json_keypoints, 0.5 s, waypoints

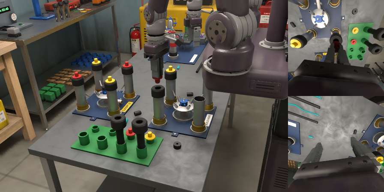R 286 -375 231, 0 0 -100, -49 87 0, 92. L 327 37 237, 0 1 -100, 23 97 1, 14. Base. Camera -17 951 681, 36 -80 -48, -93 -37 -6
{"right": {"points": [286.1, -374.8, 351.4, 313.7, -423.7, 231.6, 258.7, -326.5, 231.3]}, "left": {"points": [326.5, 36.5, 356.7, 330.6, 54.1, 236.9, 322.6, 20.8, 236.6]}, "base": [0.0, 0.0, 0.000]}

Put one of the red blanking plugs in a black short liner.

{"right": {"points": [286.5, -375.1, 351.2, 314.1, -423.9, 231.3, 259.1, -326.7, 231.1]}, "left": {"points": [326.4, 37.9, 317.2, 329.7, 51.8, 197.2, 323.3, 24.2, 197.2]}, "base": [0.5, -0.3, 0.000]}
